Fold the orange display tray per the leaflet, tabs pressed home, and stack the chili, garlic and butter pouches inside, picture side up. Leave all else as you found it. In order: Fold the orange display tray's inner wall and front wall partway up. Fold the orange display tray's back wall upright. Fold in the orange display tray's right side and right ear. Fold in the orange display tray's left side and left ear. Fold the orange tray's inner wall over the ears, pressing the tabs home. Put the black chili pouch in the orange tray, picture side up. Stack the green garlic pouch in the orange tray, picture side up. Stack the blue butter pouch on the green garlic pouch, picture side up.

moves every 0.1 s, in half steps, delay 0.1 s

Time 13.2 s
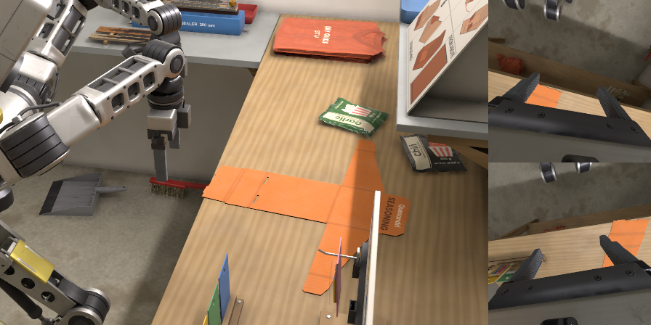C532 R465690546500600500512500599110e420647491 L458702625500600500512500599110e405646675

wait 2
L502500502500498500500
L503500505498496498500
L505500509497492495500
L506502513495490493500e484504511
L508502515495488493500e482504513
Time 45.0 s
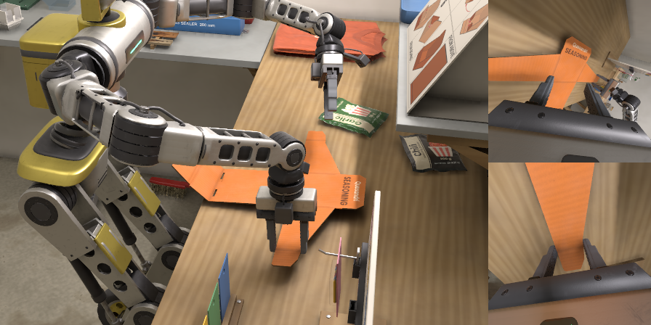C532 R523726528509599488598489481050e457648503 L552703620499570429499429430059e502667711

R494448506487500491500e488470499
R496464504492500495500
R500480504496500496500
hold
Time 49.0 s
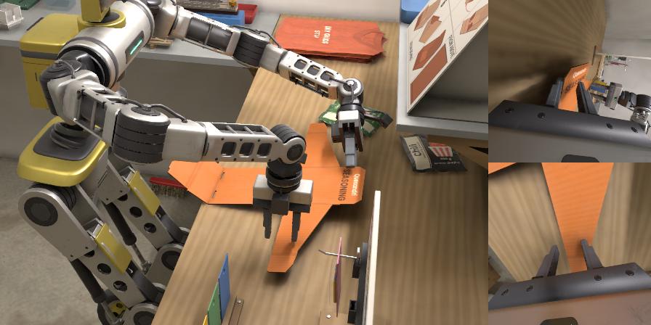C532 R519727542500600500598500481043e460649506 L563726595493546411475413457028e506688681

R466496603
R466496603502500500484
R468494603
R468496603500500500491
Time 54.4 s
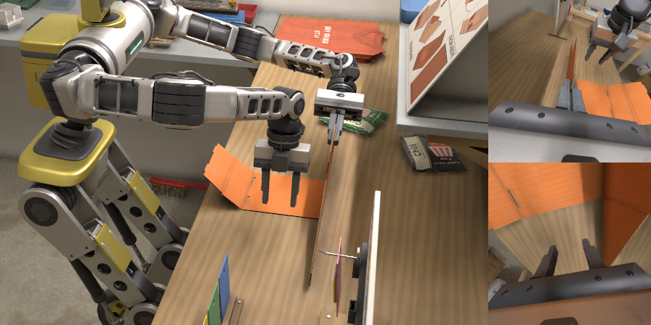C532 R523721553495597477598500481048e474643521 L553708596480542411402497520002e505688687

R540478417488500501500 L516502499500498498500
R537488415494500500500
R537496413
R535502411500500500503
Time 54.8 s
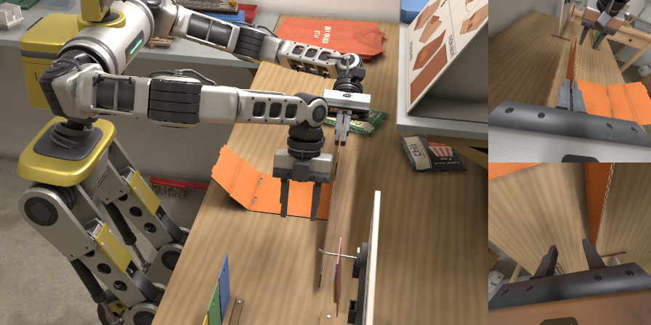C532 R531717534494596472598500481048e472643519 L555708596481542411402497520002e506687685

R532508417
R528512426
R524522442
R519530458
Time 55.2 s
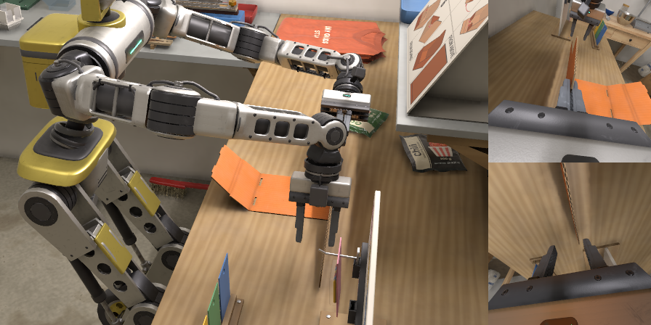C532 R537720518494596472598500481051e473648518 L555708596481542411402497520002e506687685

R510522479
hold
hold
hold
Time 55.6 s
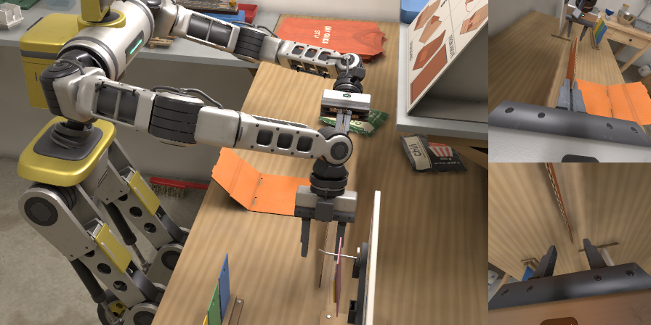C532 R538723515495596472598500481051e473650518 L555708596481542411402497519002e506687685

hold
hold
R504518500498500500489
R506536498500500500479
R504544498
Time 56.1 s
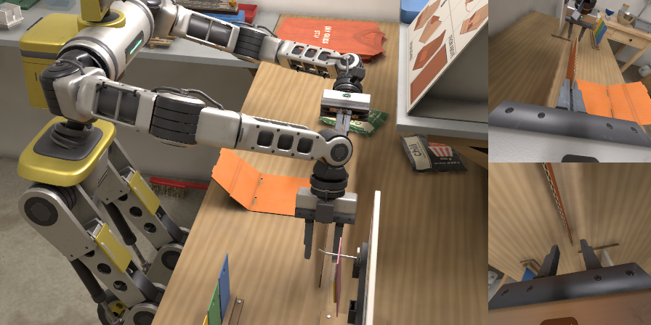C532 R539727515495596471598500481030e474652519 L555708596481542411402497519002e506687685

R504538498
R502524500
hold
hold
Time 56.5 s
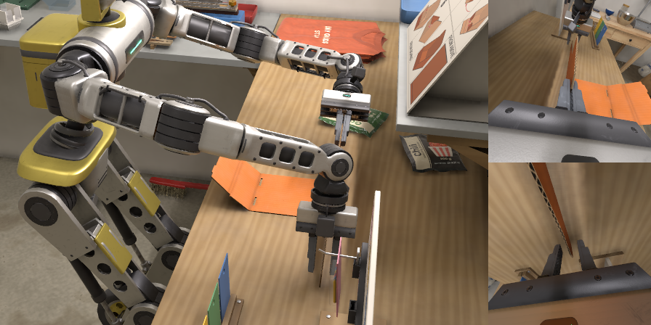C532 R539732515495596472598500481030e475655520 L555708596481542411402497519002e506687685

R500500500498500500470
hold
hold
hold
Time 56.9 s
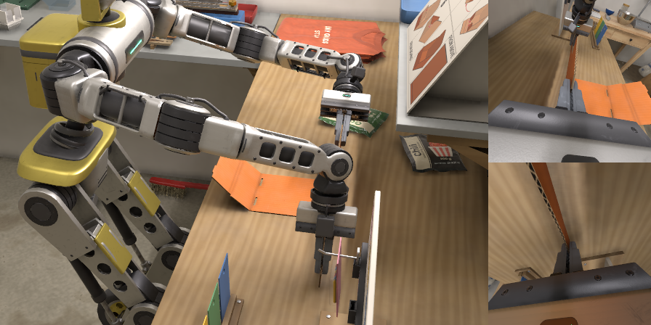C532 R539732515494596471598500481002e475655520 L555708596482542411402498519002e506687686

hold
hold
R494500504500512498500
R485500507500528498500
R475500512500546498500
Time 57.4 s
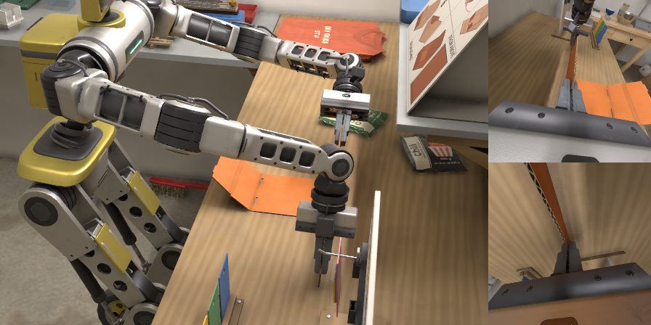C532 R538732515492595472597501475002e475655520 L555708596482542411402498519002e506687686

R465500517500558498500
R464500521500562498500
R464500521500564500500e494490494
R464500523500566500500
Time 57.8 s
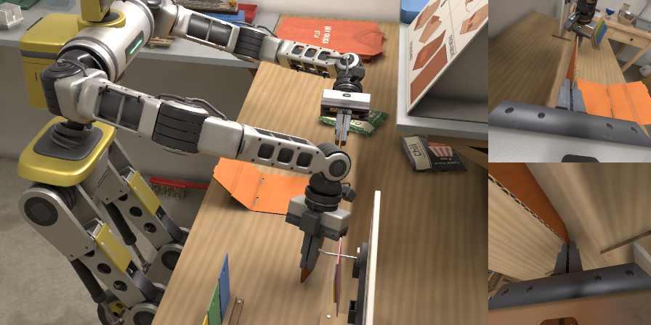C532 R530732518480595477578501437002e474654519 L555708596482542411402499519002e506687686

R464500523500566500500
R464500527500564500500
R466500533500564500500
R469500535500564498500
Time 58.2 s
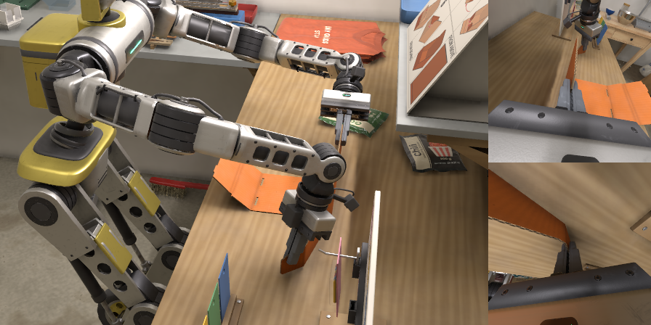C532 R522732524471595488539501408002e472654516 L556708596482542411402499519002e506687686

R469500537500564498500
R471500538500564498500
R473500538500564500500
R477500538500564500500
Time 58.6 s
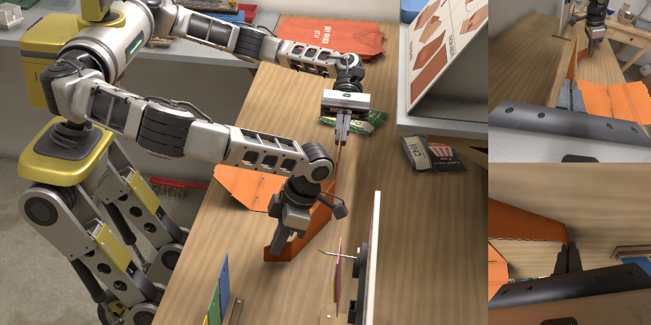C532 R515732532469595503492500400002e467653511 L555708596482542411402499519002e506687686

R479500540500564500500e481488483
R481500544500564500500
R483500543498564500500
R487500543498566500500
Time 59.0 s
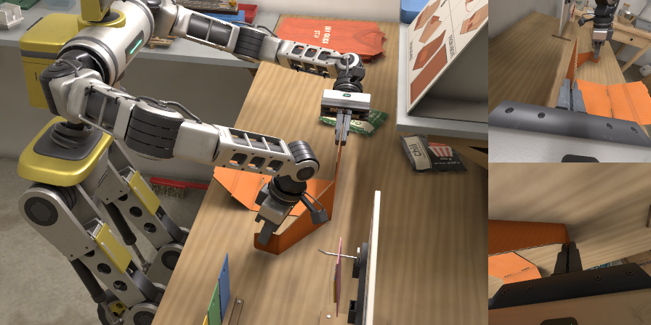C532 R511731541474595516446499416002e463651507 L556708596482542411402499519002e506687686

R487500543500566500500
R489500545500564500500
R492500547498564500500
R494500551498564500500
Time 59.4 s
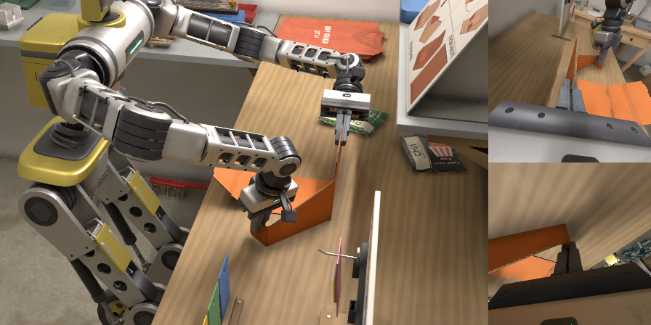C532 R508731551484595526413499451002e459649505 L555708596482542411402499519002e506687686

R496500550498564500500e492498495
R499500558500564500500
R499500566500562500500
R498500580500546500500
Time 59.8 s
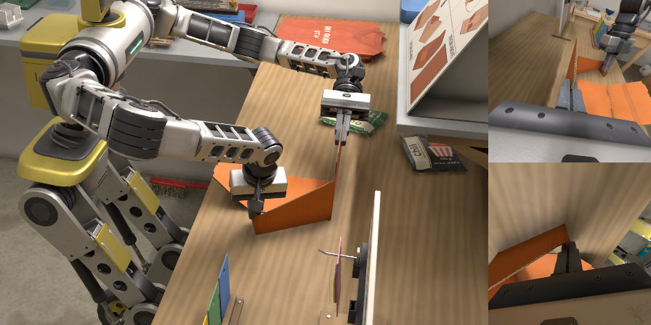C532 R507731563498596529400499497002e459647505 L555708596482542411402499519002e506688686

R499500586500530500500
R502500576500516500500
R504502556500510500500
R504506530 L498504500500498494500
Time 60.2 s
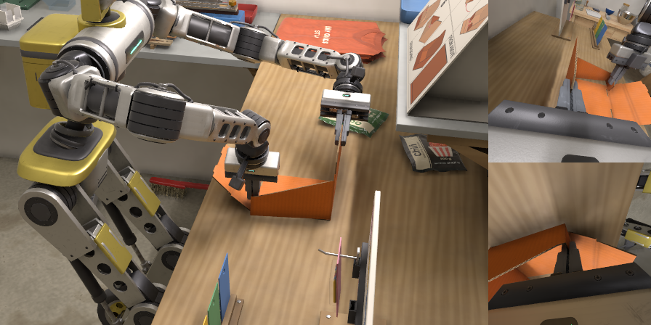C532 R507731580504596529401499516002e468644514 L555708596481542411402498520002e506687685

R501510508500502498500 L496506500499498486500
R498508500500500498500 L498506500499500488500
R498504500500500500512 L500508500499500492500
hold
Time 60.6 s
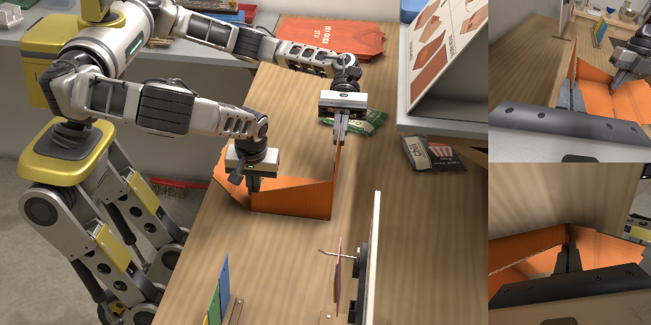C532 R508732582506596529402501518002e469644515 L555708596483542411402503520002e505688687

hold
hold
hold
hold
R502478498
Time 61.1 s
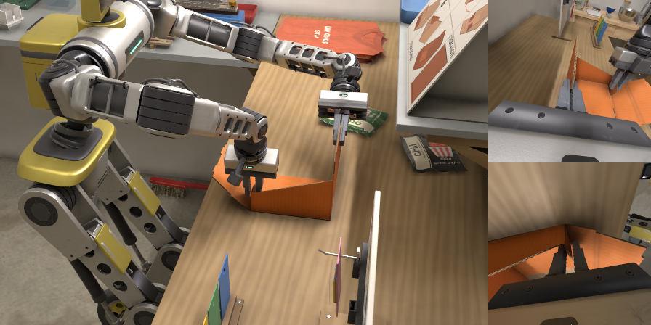C532 R507733582506596529402500518014e469644515 L555708596484542411402503520002e505688687

R502458498500496500503
R508454495498482498500
R513460491496466496506
R519472486492450495500
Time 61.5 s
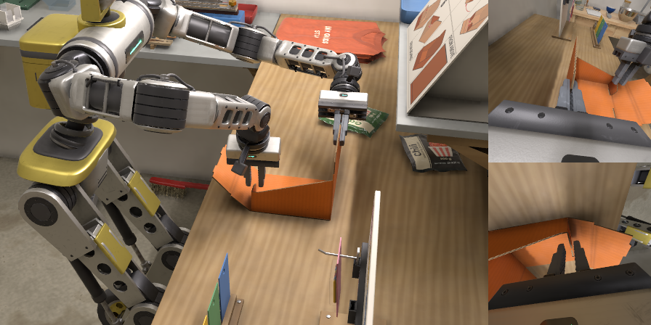C532 R509724581503596528400502505023e467641513 L555708596484542411402503520002e505688687

R525484484490436495506
R527492482489432493500
R527494480489430493506
R527494480489430493500e518498521
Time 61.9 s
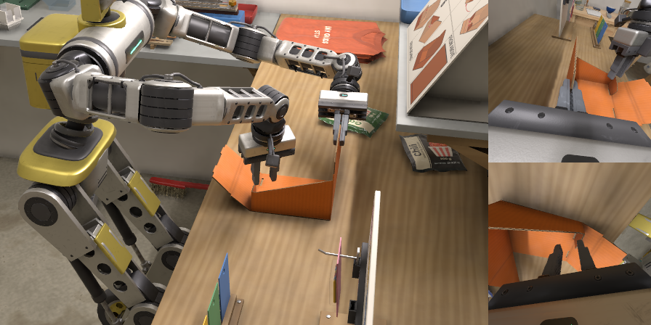C532 R514721577496598520410505456035e470643516 L555708596484542411402503520002e505688687

R527494482489430493506
R527494482489432491500
R529494480491432491506
R529496480489430493500
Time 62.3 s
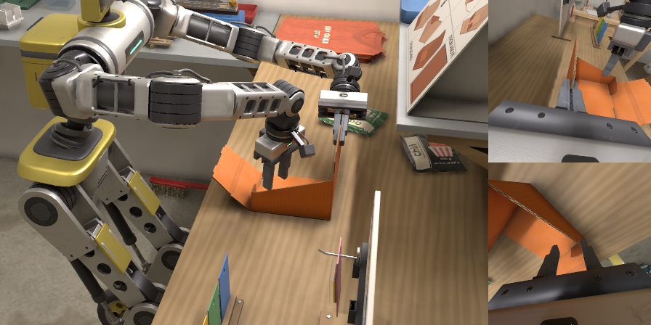C532 R520719573494599510444505417047e473643520 L555708596484542411402503520002e505688687

R527500482489432493500
R523516486492446495500
R517532491494462496493
R510544495496480496500
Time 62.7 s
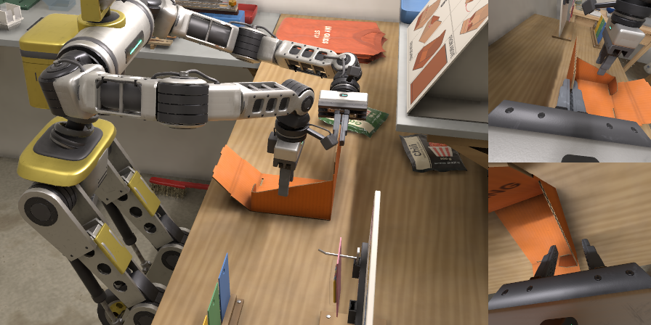C532 R525723570496600501482500402045e476646523 L555708596484542411402503520002e505688687

R504544500500496498460
R500528502500504500460
R500510504
R500506504500504500500
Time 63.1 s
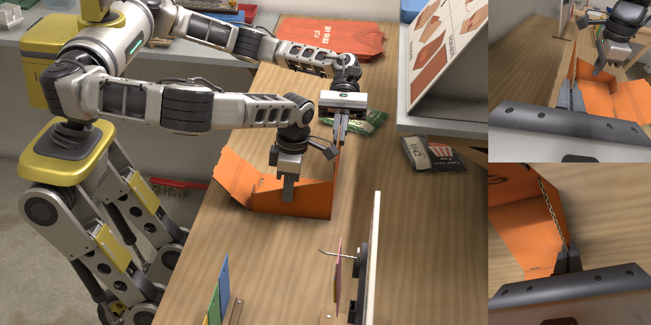C532 R526728570496600500483500401002e477648524 L554708596484542411402503520002e505688687

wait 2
R500510504 L500504498502498502500
R500514504 L500502498502498506538
L500500498502500504500
hold
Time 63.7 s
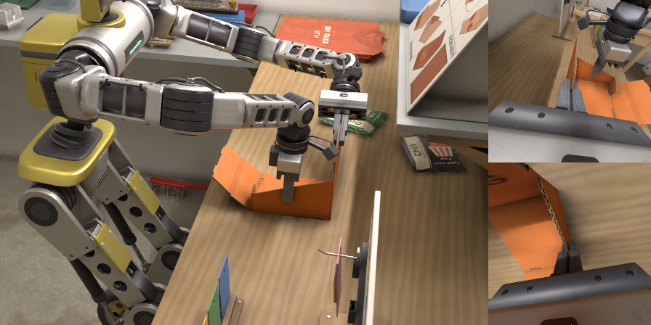C532 R526728570496600500483500401002e477649524 L554708596483542411402500519023e505688687

L504500500
L504500504
L506490520
L509482539500500500504
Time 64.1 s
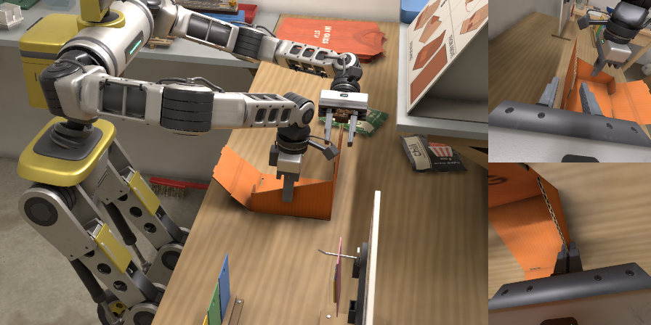C532 R526728570496600500483500401002e477649524 L554707596483543411402501519040e505688688

L515482561508500499500
L516488573520500496500
L516502571538500493500
L513518563551500490500
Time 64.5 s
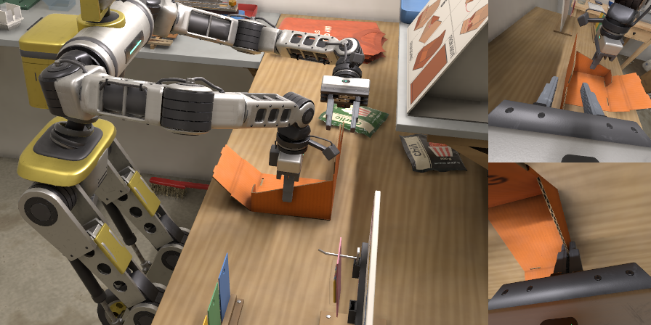C532 R526728570496600500483500401002e477649524 L557704610484552416402501519044e506681695

R500514502 L515524563557500490500
L515526565559500489503
L513526565559500489500e512446497
L513526565559500489500e511450491
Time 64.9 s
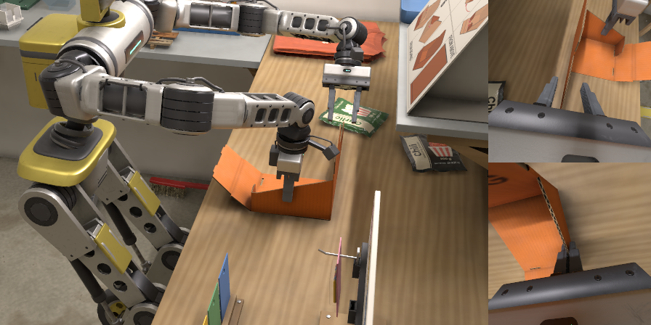C532 R526728570496600500483500401002e477649524 L560709624490583446402501519047e508670696

L515524569559500489500e509462485
L515522567559500489500
L515520567557500490500
L513518567557500490503
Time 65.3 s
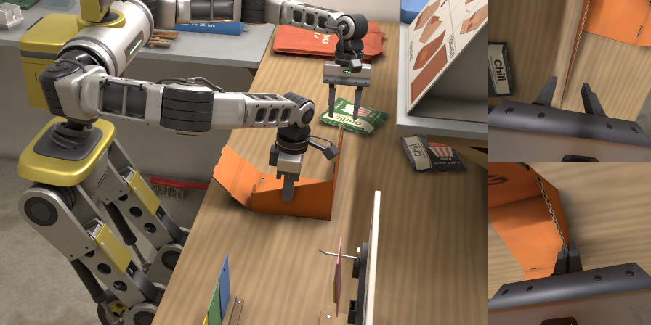C532 R526728570496600500483500401002e478649524 L563714639498599487402501519047e510663693

L513518563557500490500
L512522557554498492500
L509532541534500495500
L506542524
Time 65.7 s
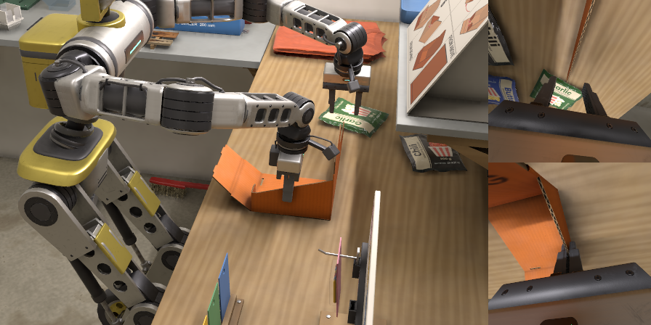C532 R526728570496600500483500401002e478649524 L565718652505596527402500518050e511662687

L503530512
hold
hold
hold
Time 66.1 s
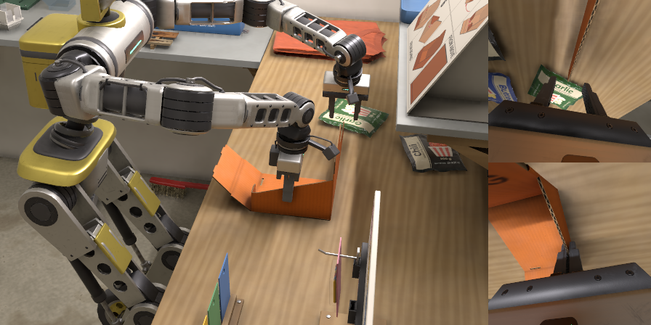C532 R526728570496600500483500401002e478649524 L566723654505596529402500519050e511663688

hold
L502504500
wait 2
L502502498
hold
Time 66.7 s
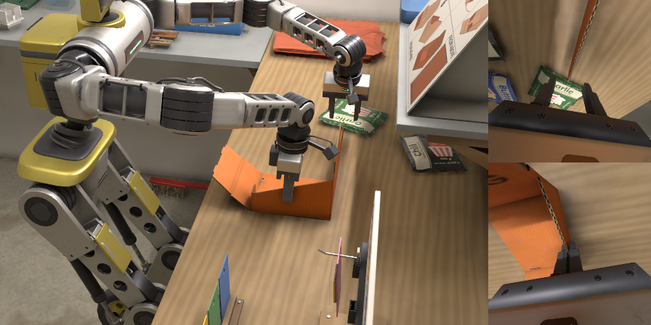C532 R526728570496600500483500401002e478649524 L566723654505596529402500519050e511663688

hold
L504520500500500500490
L506536502500500500480
L504544502
